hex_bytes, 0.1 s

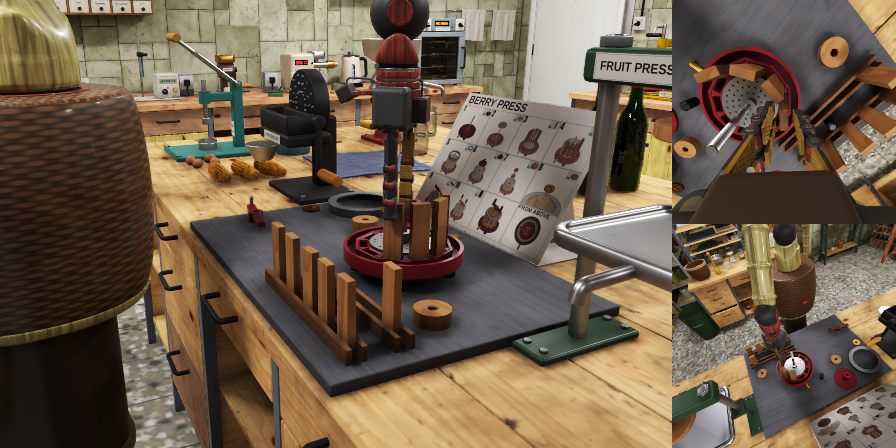R 88 259 894, 0 100 0, -34 0 -94, 25. Base. Camera 1234, 0 31 95, 100 0 0

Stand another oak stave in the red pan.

80A80476A7FC7F780ECF6800800800
